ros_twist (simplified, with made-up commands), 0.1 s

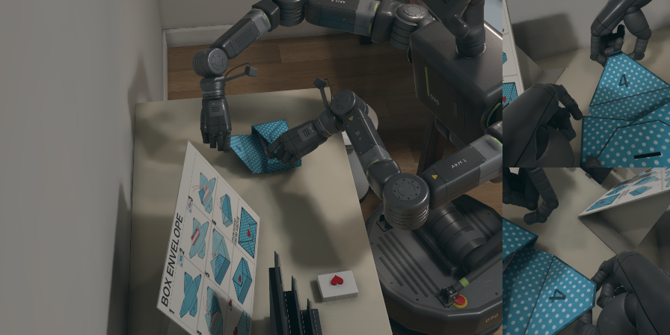R 625 -232 45, -1 5 -100, 37 93 5, 0, tips 17 36 106, 19 58 108, 6 44 74, -10 40 66, -21 39 59. L 505 -138 41, 22 -30 -93, -98 -5 -22, 32, tips 15 -14 108, 16 -79 109, 7 -44 74, -9 -41 66, -22 -39 59. Camera 1109 971 1352, -29 -62 -73, -89 45 -3

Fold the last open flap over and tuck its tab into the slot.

right_twist: {linear: {x: -0.134, y: 0.038, z: 0.082}, angular: {x: 0.10, y: 0.33, z: 0.38}}
right_gripper: {position: 0.000}
right_thumb: {thumb_x: 0.000, thumb_y: 0.000, thumb_z: 0.000}
right_index: {index_x: 0.000, index_y: 0.000, index_z: 0.000}
right_middle: {middle_x: 0.000, middle_y: 0.000, middle_z: 0.000}
right_ring: {ring_x: 0.000, ring_y: 0.000, ring_z: 0.000}
right_little: {little_x: 0.000, little_y: 0.000, little_z: 0.000}
left_twist: {linear: {x: 0.000, y: 0.000, z: 0.000}, angular: {x: 0.00, y: 0.00, z: 0.00}}
left_gripper: {position: 0.034}
left_thumb: {thumb_x: 0.000, thumb_y: 0.000, thumb_z: 0.000}
left_index: {index_x: 0.000, index_y: 0.000, index_z: 0.000}
left_middle: {middle_x: 0.000, middle_y: 0.000, middle_z: 0.000}
left_ring: {ring_x: 0.000, ring_y: 0.000, ring_z: 0.000}
left_little: {little_x: 0.000, little_y: 0.000, little_z: 0.000}
